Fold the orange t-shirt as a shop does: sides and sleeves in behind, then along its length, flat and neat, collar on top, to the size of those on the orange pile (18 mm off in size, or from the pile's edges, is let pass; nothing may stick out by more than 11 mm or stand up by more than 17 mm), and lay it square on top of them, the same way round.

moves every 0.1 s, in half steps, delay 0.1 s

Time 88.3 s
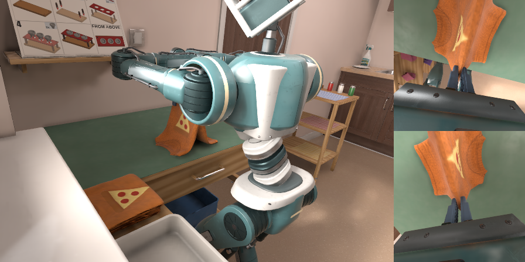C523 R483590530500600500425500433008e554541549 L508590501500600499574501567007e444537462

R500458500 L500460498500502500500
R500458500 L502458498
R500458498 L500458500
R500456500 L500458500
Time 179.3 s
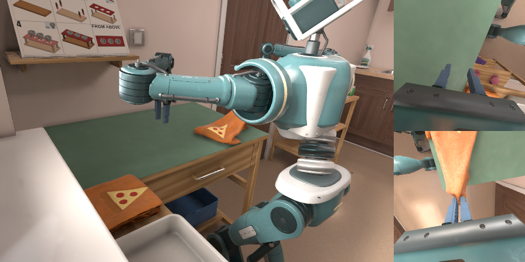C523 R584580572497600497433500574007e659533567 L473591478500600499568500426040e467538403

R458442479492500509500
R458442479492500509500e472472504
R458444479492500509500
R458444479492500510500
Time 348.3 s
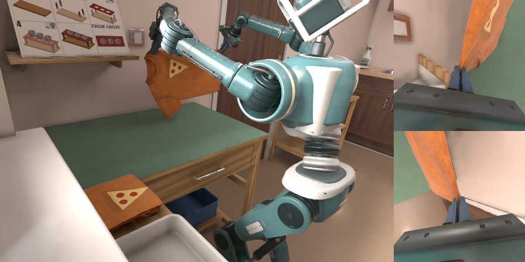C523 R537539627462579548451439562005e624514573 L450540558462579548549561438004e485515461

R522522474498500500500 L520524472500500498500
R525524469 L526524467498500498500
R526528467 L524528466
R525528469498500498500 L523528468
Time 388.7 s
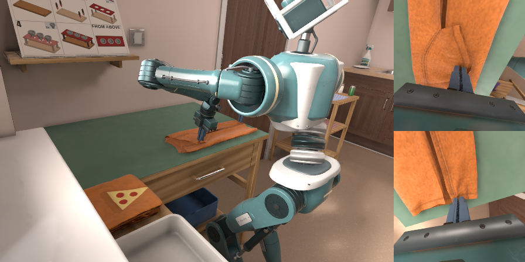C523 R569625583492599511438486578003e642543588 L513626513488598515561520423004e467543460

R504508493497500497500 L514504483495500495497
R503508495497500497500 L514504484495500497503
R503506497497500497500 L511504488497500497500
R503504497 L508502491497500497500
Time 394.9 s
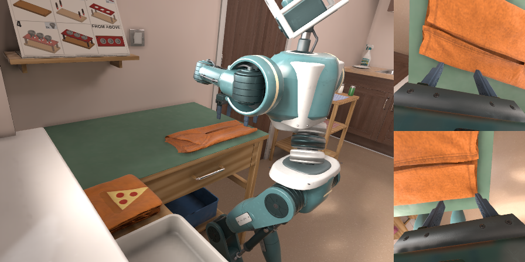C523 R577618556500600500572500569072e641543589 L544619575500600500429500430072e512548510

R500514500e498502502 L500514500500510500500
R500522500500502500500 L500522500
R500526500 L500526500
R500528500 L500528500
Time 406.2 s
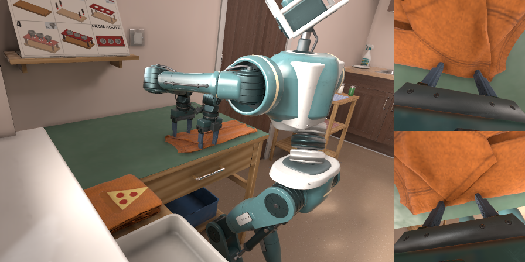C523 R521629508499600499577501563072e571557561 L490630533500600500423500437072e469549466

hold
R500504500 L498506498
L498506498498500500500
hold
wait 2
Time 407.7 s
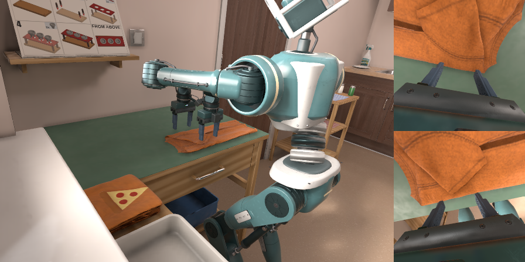C523 R521619508500600500577500563072e571552562 L490620533500600500422499437072e468545465

hold
hold
B500505500
B500512500
B500516500
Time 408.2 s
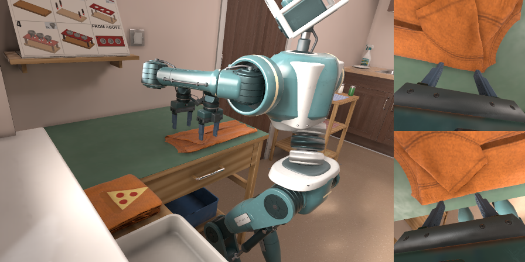C523 R520619507500600500577500563072e570552562 L489620532499600499422499437072e468545464

B500513500
hold
hold
L502500500
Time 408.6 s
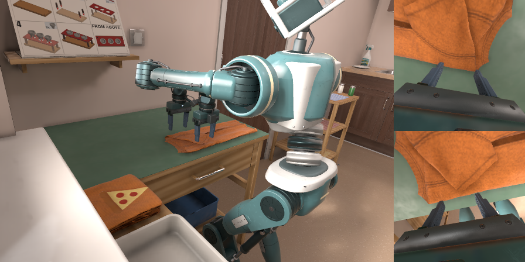C523 R517619504500600500577500563072e566552559 L486620529500600499423499437072e464545461

hold
hold
hold
R490502492500500500472 L497502497500500500472
R478502481 L493502496
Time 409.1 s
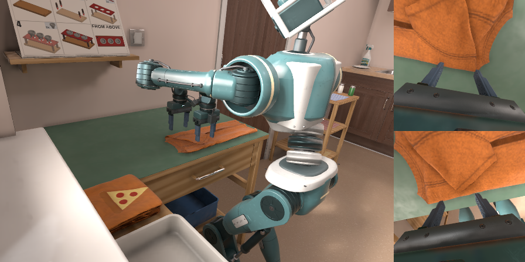C523 R517619504500600500577500563072e567552559 L486620530500600499422499437072e464545461

R464504470 L487504493
R456508466 L484506490
R451510463 L480510488
R451512461 L477514485
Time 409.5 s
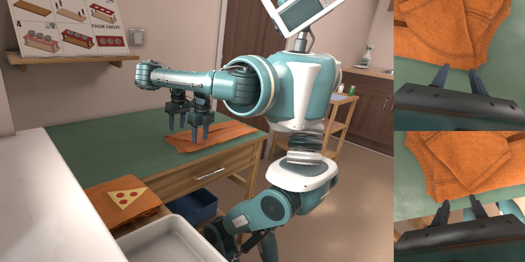C523 R510620499500600500577500563044e561554552 L484620528500600499422499437044e464545459

R458514466 L475516482
R467516474 L477516483
R477514483 L481514484
R484512486 L484512486
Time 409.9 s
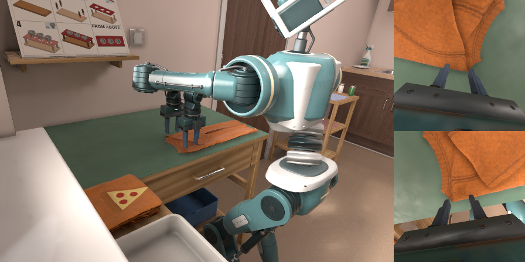C523 R501623492501600500577500563044e556556541 L479624525500600500423499437044e463547455

R491510492 L488510491
R495508495 L491508494
L495504497
hold
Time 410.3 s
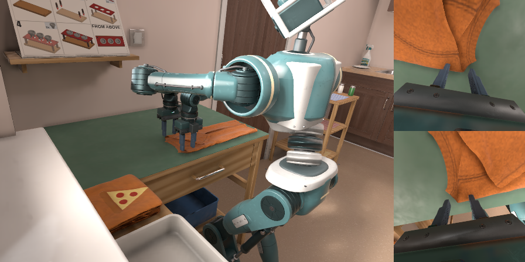C523 R499625490500600500577500563044e555558538 L476626522500600499423499437044e462548453

hold
hold
R500506502 L500506500502500498500
R502512502 L500510498
R502514502 L498514498
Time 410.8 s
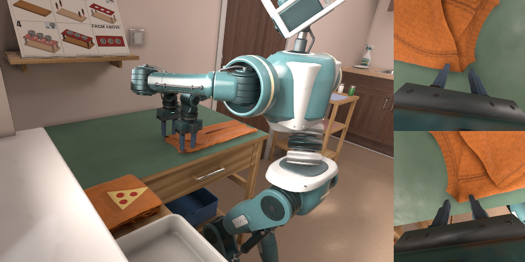C523 R499625490500600500577500563044e555558538 L476626522500600500422500437044e462548452

R500512502 L498512500
R500508502 L498508500
hold
hold
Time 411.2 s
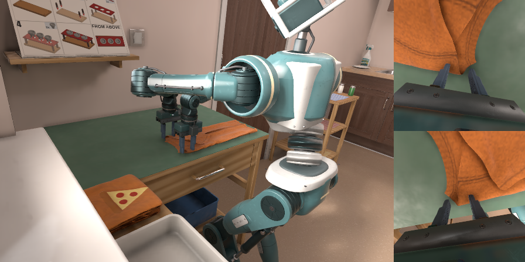C523 R499628491500600500577500563044e555559538 L476629522500600500422500437044e462549452

hold
R500502500 L500502500
R500504500 L500504500
R500506500 L500506500
R500506500 L502508500
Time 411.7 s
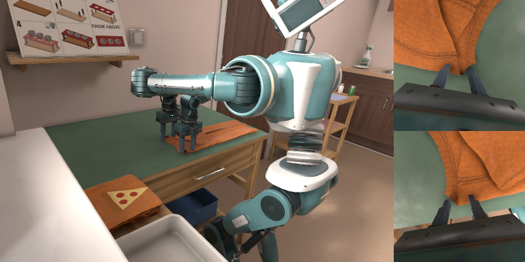C523 R499628491500600500577500563044e555559538 L475629522500600501423501437044e462549452

R500506500 L500508500
R500506500500502502500 L500508500
R500506500
R500504502500500500500
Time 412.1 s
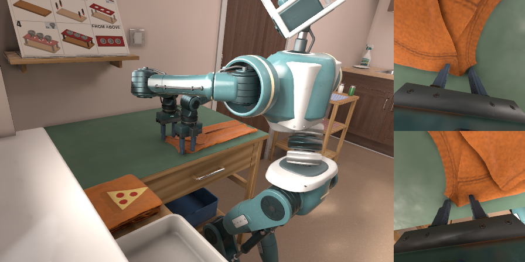C523 R499629490500600500578500563044e555560538 L476630522500600501422501437044e462550452

hold
hold
R500504500500500500489 L500508498498500500489
hold
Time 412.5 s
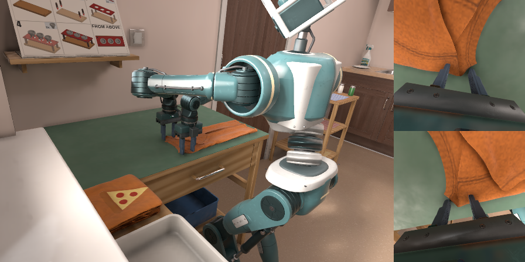C523 R499629491500600500578500563044e555560537 L476630522500600501422501437044e462550452

L498506498
R498504500
hold
R498506500 L498508498
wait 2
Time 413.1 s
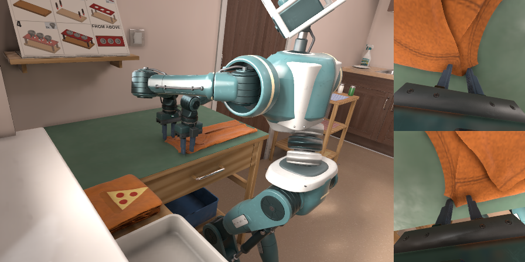C523 R499630491500600501578500563033e555560537 L476630522501600501422501437033e462550453

R498504500498500502490 L497508497500500502490
R498506500498500502490 L497508497500500502490
R498506500500500500490 L497508497498500502490
R498504500500500500497 L497508495498500500496
hold
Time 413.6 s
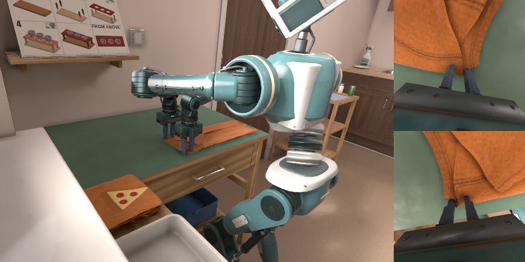C523 R499630491500600501578500563024e555560537 L476630522500600501422501437024e462550452

R498506500
L498508498498500502500
hold
R498504500498500500497
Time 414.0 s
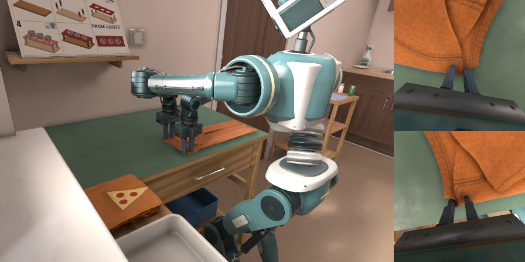C523 R499630491500600501578500563021e555560537 L476630522501600502422502437021e462550452

hold
R498506498
R498506498500500502500
hold
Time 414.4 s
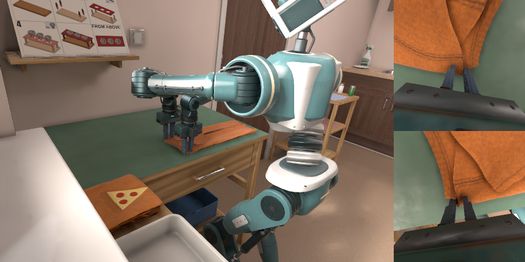C523 R499630491500600500578500563019e555560537 L476630522501600501422501437021e462550452

hold
R500506500498500500491 L498506498498500502490
R500506500498500500491 L498508498498500502490
R498504500500500500493 L498508498498500500491
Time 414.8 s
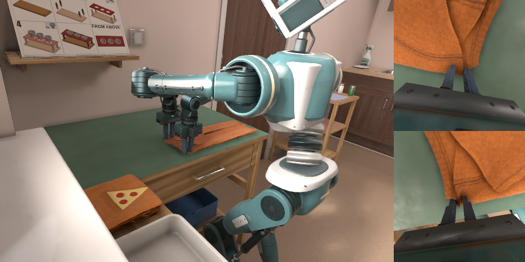C523 R499630491500600500578500563013e555560537 L476630522500600501422501437018e462550453

R498506500500500500495 L497508495498500500494
R500506500 L497508495
hold
hold
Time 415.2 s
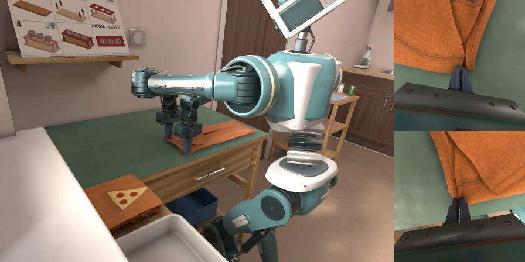C523 R499629491500600501578500563005e555560537 L476630522501600501422501437003e462550453

hold
R500506500500500500490
hold
hold
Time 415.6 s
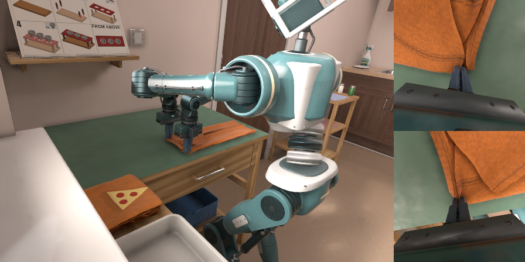C523 R499629491499600501578500563004e555560537 L476630522500600501422501437003e462550453

hold
hold
hold
R500504500
hold
R500506500
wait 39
L498500500500500500500
L498500498
L498494498
L500488498
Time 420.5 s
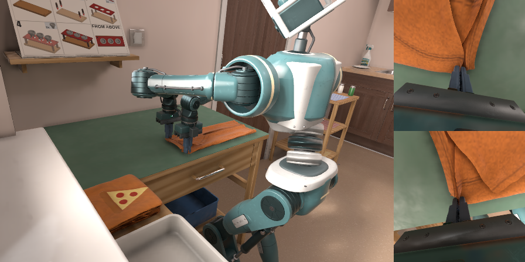C523 R499629491499600501578500563004e555560537 L476630522500600501422501437003e462550452

L500486500
L500490500
hold
hold
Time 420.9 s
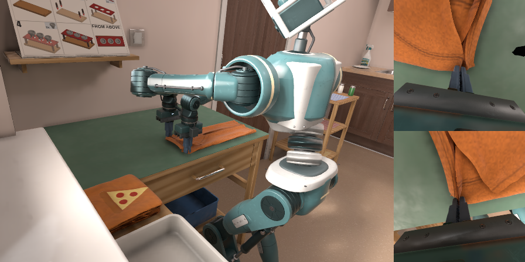C523 R499629491499600501578500563004e555560537 L476627522500600501422501437003e462549452

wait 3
L500496502500500500540
L500494502498500500540
L500490502498500502540
L500490502500500502534
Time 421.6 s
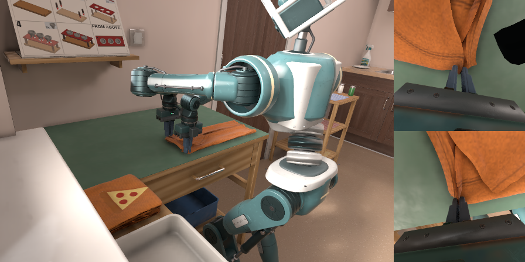C523 R499629491499600501578500563004e555560537 L476626522501600500422501437016e462548452

L500490502
L500494500
L500498500498500500500
hold
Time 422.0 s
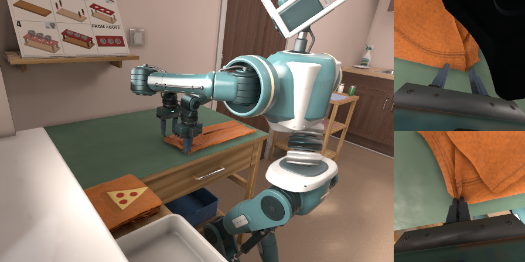C523 R499629491499600501578500563004e555560537 L476624522500600500422500437050e462548452

hold
hold
L500500500
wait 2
L497504497503500497496
L495508493505500495500
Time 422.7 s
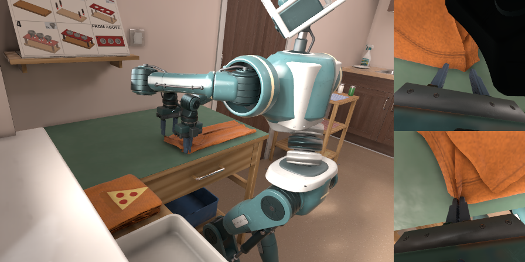C523 R499629491499600501578500563004e555560537 L476624522500600500422500437050e462547452

L494514490508500491500
L495516493510500490500
L495516495506500491500
L498514498
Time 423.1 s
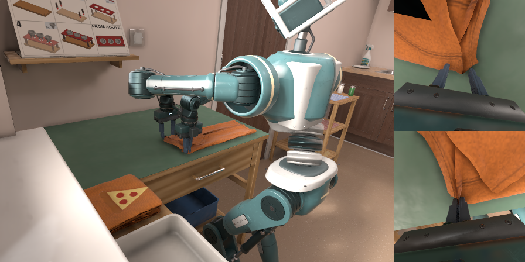C523 R499629491499600501578500563004e555560537 L475627521506600505423508437046e461549448

L500512502
L500508502
hold
hold
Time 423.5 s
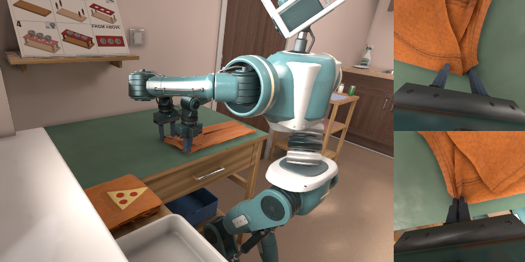C523 R499629491499600501578500563004e555560537 L475629521507600505423509437046e461551447

hold
L500504500
L500506500
L500508500
L500508500
L500510500
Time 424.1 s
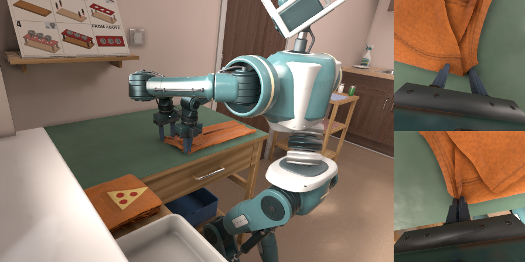C523 R499629491499600501578500563004e555560537 L475630521507600505423509437046e461551447

L500510500
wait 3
L500508500
hold
hold
L500508500502500500490
L500508500502500500490
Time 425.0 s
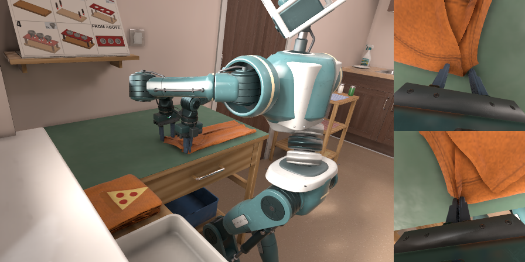C523 R499629491499600501578500563004e555560537 L475630521507600505423508437046e461551448

L500508500500500500490
L500508500500500500494
hold
L498508498500500500497
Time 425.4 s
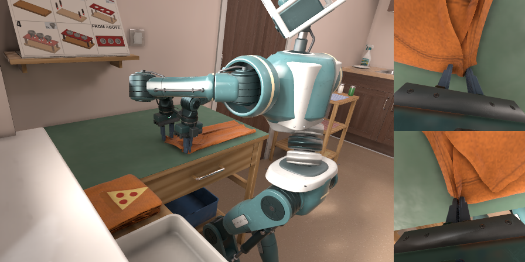C523 R499629491499600501578500563004e555560537 L475630521506600506422509437031e461552448

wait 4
L498510498
hold
hold
L498508498
hold
hold
L498508498498500500490
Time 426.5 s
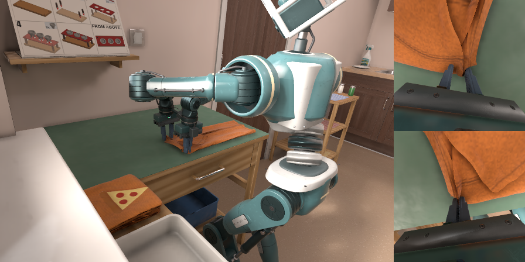C523 R499629491499600501578500563004e555560537 L475630521507600506422509438029e461552447

hold
L498510498
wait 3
L498508498
hold
hold
L498508498500498500497
L498508498500498500509
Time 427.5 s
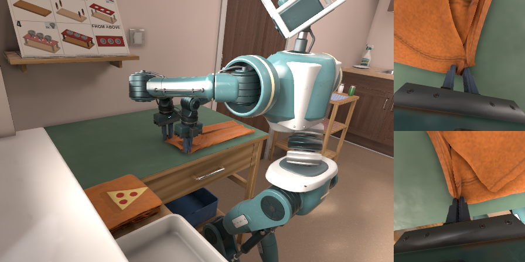C523 R499629491499600501578500563004e555560537 L475630521507600506422509438019e461552448

hold
L497510495498500502500
hold
L498508498
hold
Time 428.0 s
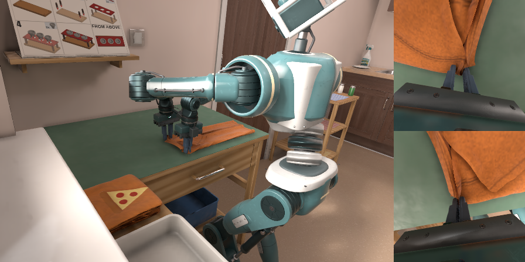C523 R499629491499600501578500563004e555560537 L475630521507600506423509437019e461552447

hold
L498508498500500500491
L498508498500500500491
L498508498498500500491
L499510496498500502495
L498508498498500502495
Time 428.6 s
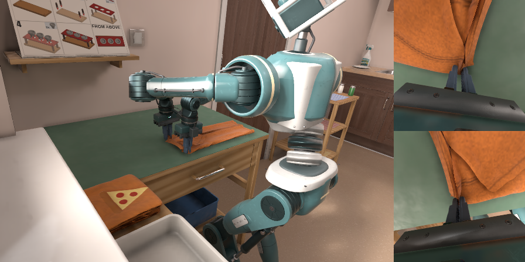C523 R499629491499600501578500563004e555560537 L475630521507600506423510437010e461552447

L498508498
hold
L498508498500500500500
hold
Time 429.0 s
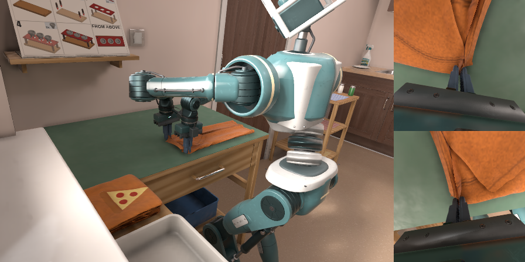C523 R499629491499600501578500563004e555560537 L475630521507600506423509437006e461552448

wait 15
R500504500 L498504498498500502500
R500500500 L498502498
R500496500 L498498500497500503500
R500490500 L500490500497500503500
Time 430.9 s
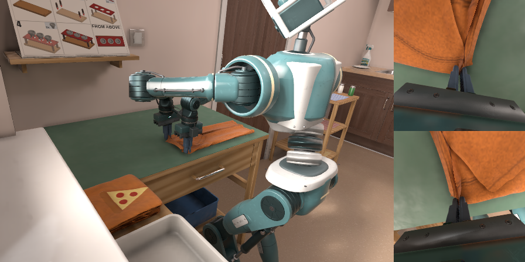C523 R499629491499600501577500563004e555560538 L475630521506600506423509437006e461552448

R502482500498502500500 L500484500495500505500
R502476502 L500478500495500505500
R502472502 L500472502494502507500
R502470500 L500470502495500505500
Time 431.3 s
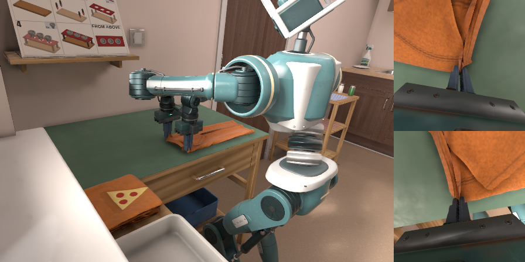C523 R499626491499600500578501562004e555559539 L475627521503600502423504437006e461550449

R500468500 L500468500495500505500
R500464500 L500466500
R500460498498500500500 L502462500497500503500
R500456500 L500458500
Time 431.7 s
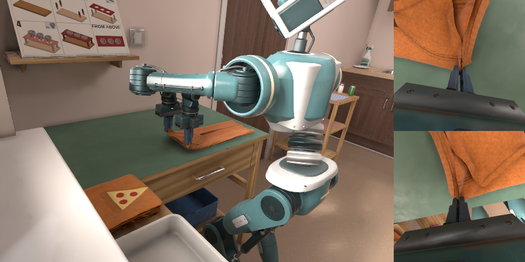C523 R499619491499600500578501562004e555555540 L475620521500600499422500437006e461547450

R500452500 L500454500498500502500
R500450500500500502500e499470506 L500450500
R500448500e502470509 L500450500500502502500
R500448500498500502500e501472506 L500448500
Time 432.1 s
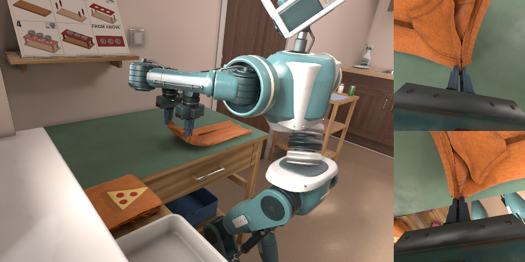C523 R499609491499600499578502562004e555550541 L475610521499600498423498437006e461542450

R500450500498500502500 L500450500498500502500
R500452500 L500452500497500503500
R500454500497500503500 L500456500497500503500
R502454500497500503500 L502454500497500503500e505472507
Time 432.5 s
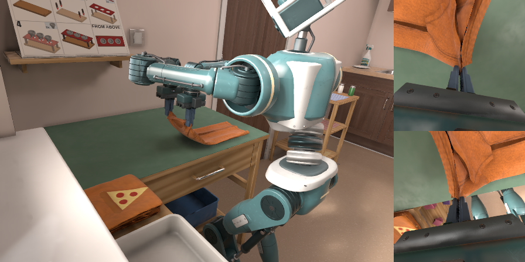C523 R499598491497600497578504562004e555545543 L475600521497600497422496437006e461538450

R502456502497500503500 L502456500495500503500
R502456502497500503500 L502456500495500505500
R500456502495500503500 L502456502495500505500
R500456500495500505500 L502456502497500505500
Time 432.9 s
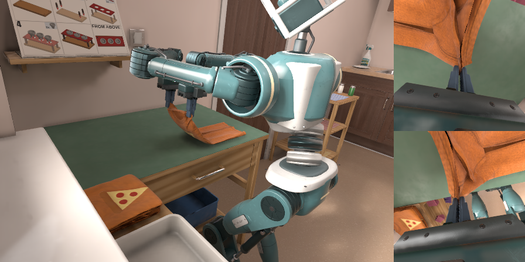C523 R499588491495600495578507562004e556541544 L475590521494600495423492437006e462532451

R502458500497500505500e505476507 L502458500497500503500
R502460500497500503500e507476508 L502458500497500503500
R502464502497500503500 L502464502497500503500
R502472502497500503500 L502470502497500503500
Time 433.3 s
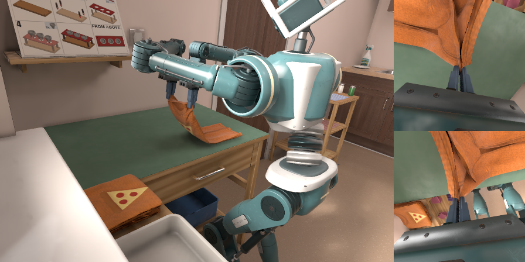C523 R499579491491599493577511562004e557537546 L475581522491599492423488438006e463528453

R502478502 L502478500497500503500
R500484500 L502484500
R500492500 L500492500
hold
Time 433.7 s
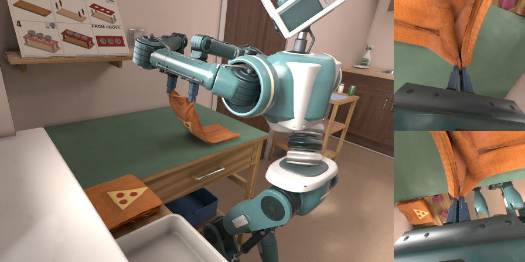C523 R500574492490599491577513562004e558535547 L476576522489599491423486438006e464526454

hold
hold
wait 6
B500499500
B500493500
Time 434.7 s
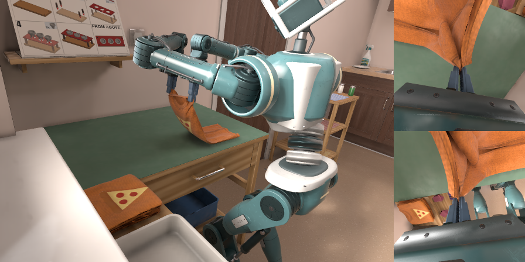C523 R500574492490599491577513562004e558534547 L476576522489599491423486438006e464526454

B500485500
R502500502498500502500 B499477500
B499472500
B499470500
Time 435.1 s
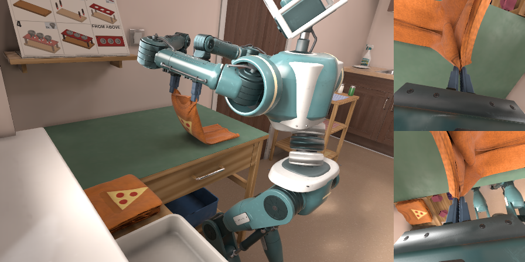C523 R504574495490599491577514562004e562535550 L480576525489599491423486438006e469526458

B499472500
B499476500
R500500498 B500484500
B500493500
